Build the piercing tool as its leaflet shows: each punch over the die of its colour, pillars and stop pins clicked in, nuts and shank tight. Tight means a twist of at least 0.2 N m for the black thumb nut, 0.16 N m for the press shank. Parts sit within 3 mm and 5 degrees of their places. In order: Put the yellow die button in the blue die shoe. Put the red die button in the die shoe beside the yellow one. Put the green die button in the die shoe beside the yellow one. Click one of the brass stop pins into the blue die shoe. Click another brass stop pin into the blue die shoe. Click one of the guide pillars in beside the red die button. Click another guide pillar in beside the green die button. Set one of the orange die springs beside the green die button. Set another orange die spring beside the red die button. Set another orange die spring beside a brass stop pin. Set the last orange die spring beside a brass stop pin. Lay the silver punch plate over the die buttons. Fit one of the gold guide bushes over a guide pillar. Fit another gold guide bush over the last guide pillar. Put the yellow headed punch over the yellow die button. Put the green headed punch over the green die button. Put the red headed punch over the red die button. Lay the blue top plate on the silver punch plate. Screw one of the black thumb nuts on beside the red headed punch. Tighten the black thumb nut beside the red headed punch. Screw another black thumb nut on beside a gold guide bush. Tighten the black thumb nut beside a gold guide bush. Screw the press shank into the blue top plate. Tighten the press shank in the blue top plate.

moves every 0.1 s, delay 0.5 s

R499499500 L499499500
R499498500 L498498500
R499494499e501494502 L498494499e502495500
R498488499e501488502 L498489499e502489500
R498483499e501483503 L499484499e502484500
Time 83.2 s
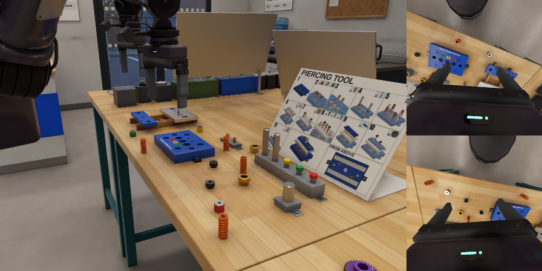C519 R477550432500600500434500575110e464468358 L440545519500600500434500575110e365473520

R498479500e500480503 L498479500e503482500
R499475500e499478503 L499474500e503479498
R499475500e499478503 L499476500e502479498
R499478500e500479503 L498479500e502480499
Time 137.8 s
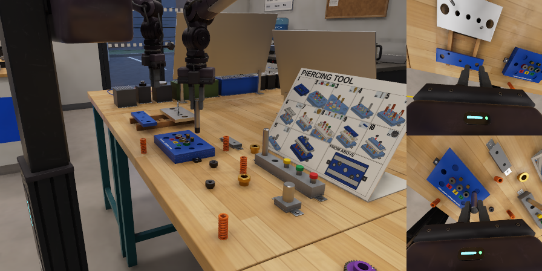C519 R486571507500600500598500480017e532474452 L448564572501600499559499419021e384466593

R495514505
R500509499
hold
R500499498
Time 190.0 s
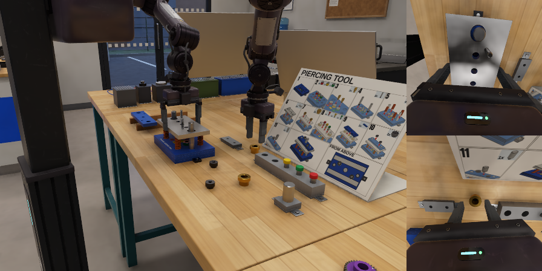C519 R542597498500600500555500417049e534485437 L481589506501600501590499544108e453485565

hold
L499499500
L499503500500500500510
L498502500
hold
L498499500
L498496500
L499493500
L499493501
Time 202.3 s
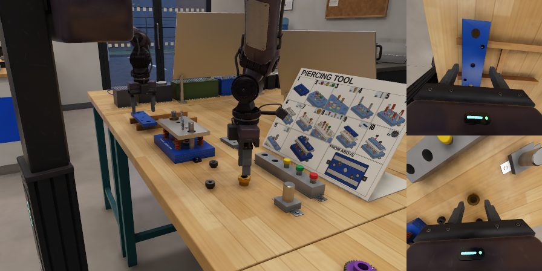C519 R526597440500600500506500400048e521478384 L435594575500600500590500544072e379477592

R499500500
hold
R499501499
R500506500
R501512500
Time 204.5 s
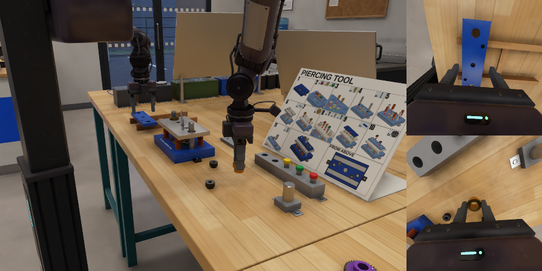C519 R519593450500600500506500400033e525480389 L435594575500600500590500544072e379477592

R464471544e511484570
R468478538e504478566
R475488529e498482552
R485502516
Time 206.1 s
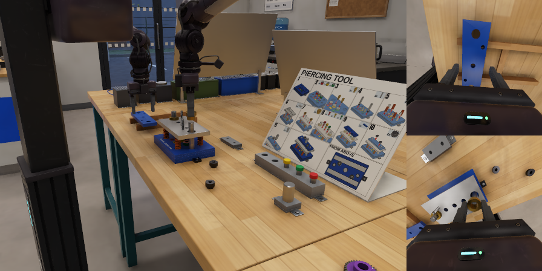C519 R489573489500600499506499400033e535475440 L435594576500600500590500544072e379477592

R500500497
hold
hold
hold
R500500499
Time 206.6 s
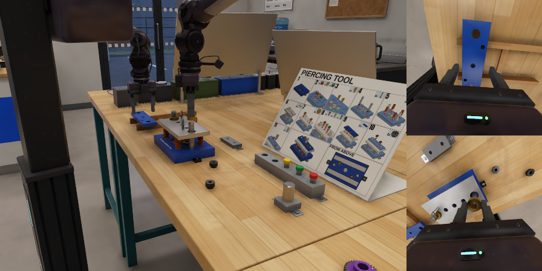C519 R489573489500600500506500400033e535475440 L435594576500600500590500544072e379477592

R500502499
R500504499
R499505499
R499505498
R500505498
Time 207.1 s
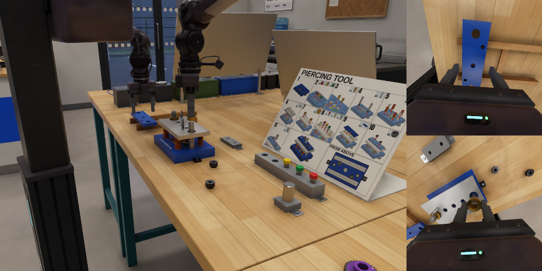C519 R489573488500600500506500400033e535475439 L435594576500600500590500544072e379477592

R500505498
R500505498
R500505499
R500505499
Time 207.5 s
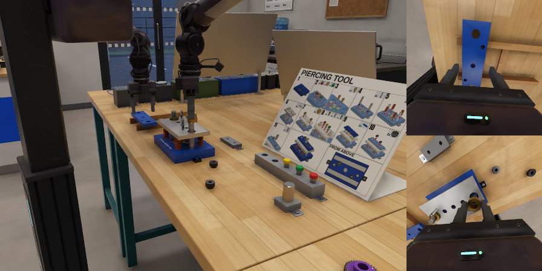C519 R489575489500600499506499400033e535476440 L435594576500600500590500544072e379477592

R500505498
R500505498
R500505499
R500505499
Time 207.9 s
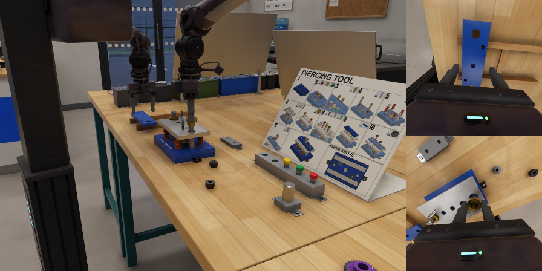C519 R489578489500600500506500400033e535478440 L435594576500600500590500544072e379477592

R500505498
R500505498
R500505499
R500505499
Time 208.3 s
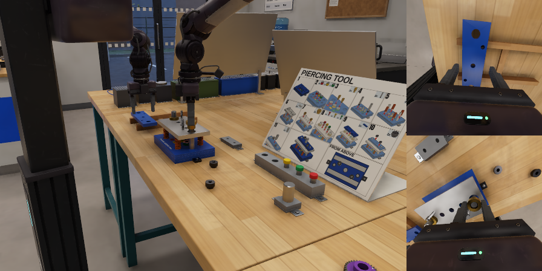C519 R489580489500600500506500400033e535479440 L435594576500600500590500544072e379477592

R500505498
R500505498
R500505498
R500505498500500500510
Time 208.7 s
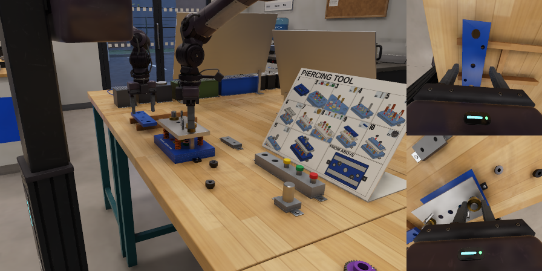C519 R489583489500600500506500400033e535481440 L435594576500600500590500544072e379477592

hold
hold
R500500499
hold
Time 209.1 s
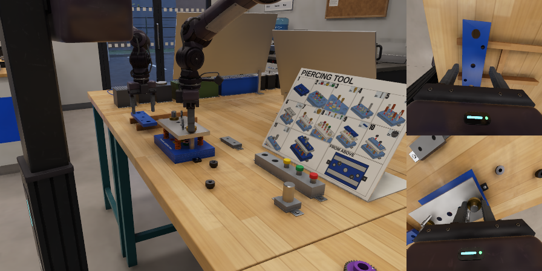C519 R489585489500600500506500400033e534482441 L435594576500600500590500544072e379477592

hold
R500498499
R500488499
R500478498501500500500e503485496
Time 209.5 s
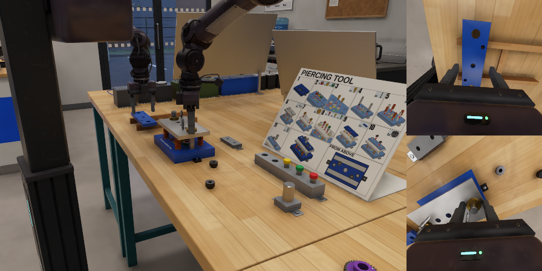C519 R489586488500600500506500400043e534483441 L435594575500600500590500544072e379477592

R502475496
R508477494500501500491
R521485487500503500500
R536495478500505500500
R547503471500507500500
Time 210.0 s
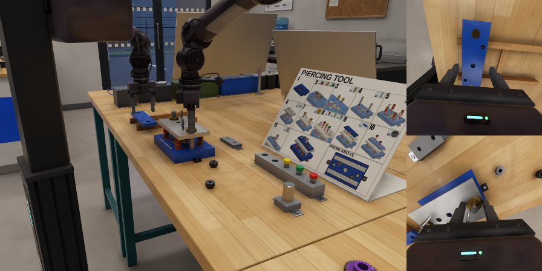C519 R489581489500600500506500400043e535479440 L435594576500600500590500544072e379477592

R554506468500510500500e497493446
R555507467500512500500e493494451
R554508468500512500500e490496460
R553509469500512500500e490499466
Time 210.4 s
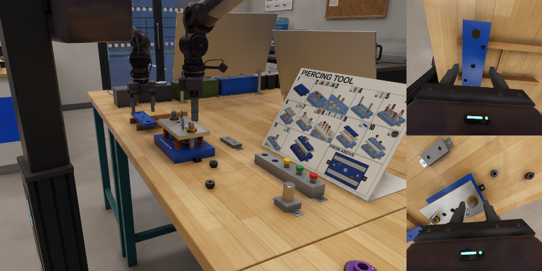C519 R498575483500600500502500400037e536474428 L435594576500600499590500544072e379477592

R553510469500512499500
R552510469500510499500
R549511471500508500500
R540511477500505500500
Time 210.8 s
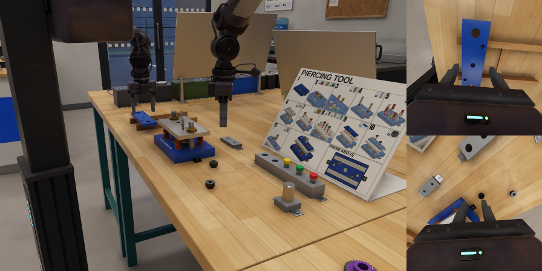C519 R520577471500600500487500401034e533472406 L436594575500600500590500544072e379477592

R530511482500503499500
R520512488
R511514493
R505509497
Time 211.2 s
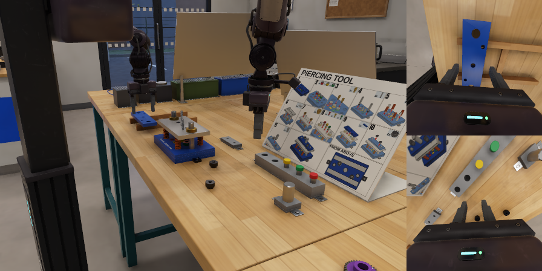C519 R543582458500600500471500404034e529473396 L435594575500600500590500544072e379477592

hold
hold
hold
hold
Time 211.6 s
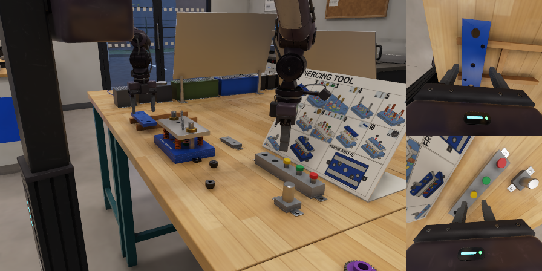C519 R556589451500600501467500406034e529475396 L436594575500600500590500544072e379477592

hold
R499499501
hold
hold
hold
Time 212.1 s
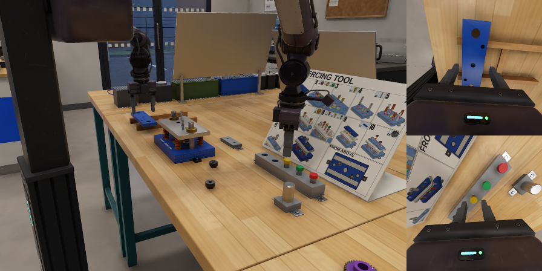C519 R556590450500600500467500406034e529475397 L435594575500600500590500544072e379477592

R499506500
R499512501
R499515501499499500500
R499514500499500500473
R499509499500500500500
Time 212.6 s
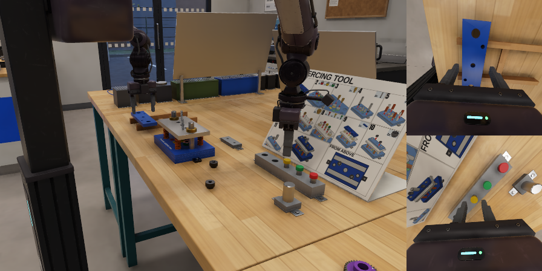C519 R556590451500600500467501406034e529475397 L435594575500600500590500544072e379477592

hold
hold
hold
hold
